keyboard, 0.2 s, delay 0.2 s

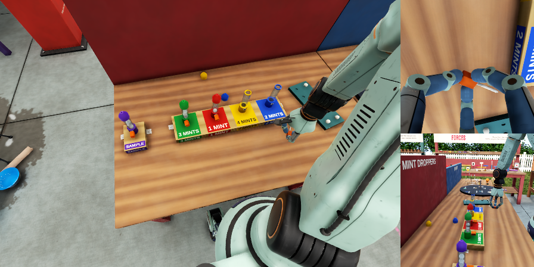R 357 625 332, 4 100 5, 40 -7 92, 14, tips 0 -16 145, 14 7 145, -13 7 145. Base. Head -14 62. Camera 685, 0 88 47, 100 0 0

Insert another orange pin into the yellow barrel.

> a52 r2 w15 q12 x14
